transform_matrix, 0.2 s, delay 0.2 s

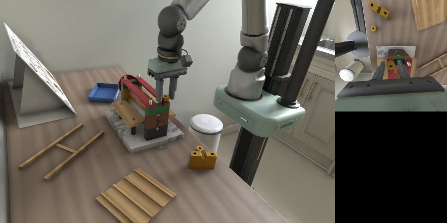R 490 73 169, 0 0 -100, 100 8 0, 36. Base. Camera 851 637 506, -48 -72 -50, -86 51 8
matrix: -0.080 0.997 0.000 0.490 0.997 0.080 -0.003 0.073 -0.003 0.000 -1.000 0.169; gripper: 0.036
base: 0.000 0.000 0.000

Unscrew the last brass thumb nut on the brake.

matrix: 0.716 0.698 0.005 0.490 0.698 -0.716 0.000 0.073 0.004 0.003 -1.000 0.169
